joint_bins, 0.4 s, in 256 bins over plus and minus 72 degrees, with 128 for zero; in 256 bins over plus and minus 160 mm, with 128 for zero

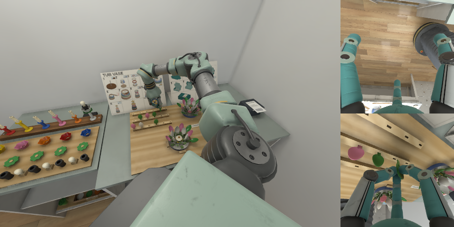R joints 100 53 -118 75 -113 101 -64, 504 -464 110, -18 -12 -98, -60 -77 21, 2, tips 0 -7 146, 10 6 146, -8 3 145. L joints 115 44 -100 74 -120 127 -105, 554 333 340, 0 0 -100, 0 -100 0, 142, tips 0 82 147, 71 -41 147, -71 -41 147. Torso joints 375. Base. Head -51 45. Camera 78 -64 613, 45 -55 -70, -77 -63 0

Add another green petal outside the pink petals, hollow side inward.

125 114 123 133 125 157 193 0 128 128 128 128 127 128 128 130 128 128 128 128 128 128 128 128 255 128 128 128 128 128 128 128 128 128 128 128 128 128 128 128
